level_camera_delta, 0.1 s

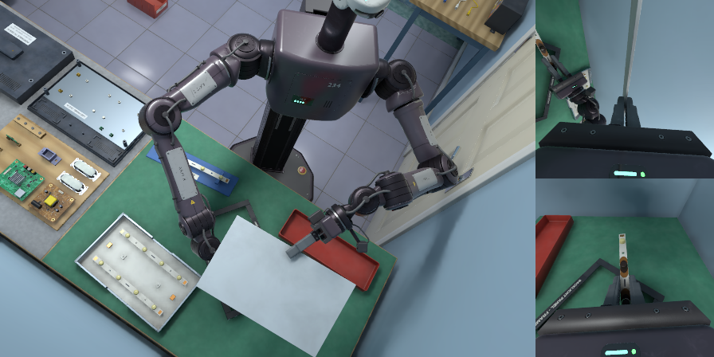R 155 1243 192, 66 61 -44, -49 -9 -87, 15. L 218 945 233, -77 35 -53, -19 -92 -33, 3. Base. Camera 1331, 15 90 40, 99 -17 0

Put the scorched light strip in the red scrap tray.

R548503526502501499485 L500500500499500500497 B500500500
